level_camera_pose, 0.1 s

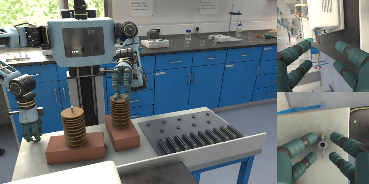R -421 515 751, 1 100 0, -21 0 98, 18, tips 19 -16 131, 19 18 131, -19 18 131, -19 -18 131. L -57 283 667, -3 28 -96, 1 96 28, 35, tips 18 26 131, 19 -26 131, -19 -26 131, -19 26 131. Base. Camera 534, 0 39 92, 100 0 0
R395629438501600500479500598018t500500500i500500500m500500500r500500500 L486571417497528404501596528035t500500500i500500500m500500500r500500500 B500500500

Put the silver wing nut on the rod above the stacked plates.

R395629438501600500479500598010t500505500i500496500m500496500r500504500 L486571417497528404501596528036
